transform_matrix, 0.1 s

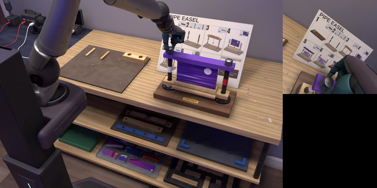R 506 -297 236, 0 0 -100, 98 -20 0, 15, tips 15 26 125, 15 66 125, 7 45 70, -10 42 61, -21 41 56. Base. Camera -499 -653 847, 69 35 -63, 42 -91 -4
matrix: 0.202 0.979 0.002 0.506 0.979 -0.202 0.004 -0.297 0.005 0.001 -1.000 0.236; gripper: 0.015; thumb: 0.015 0.026 0.125; index: 0.015 0.066 0.125; middle: 0.007 0.045 0.070; ring: -0.010 0.042 0.061; little: -0.021 0.041 0.056
base: 0.000 0.000 0.000

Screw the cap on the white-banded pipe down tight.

matrix: 0.202 0.979 0.001 0.506 0.979 -0.202 0.004 -0.297 0.004 0.000 -1.000 0.237; gripper: 0.020; thumb: 0.014 0.023 0.125; index: 0.016 0.071 0.125; middle: 0.007 0.045 0.069
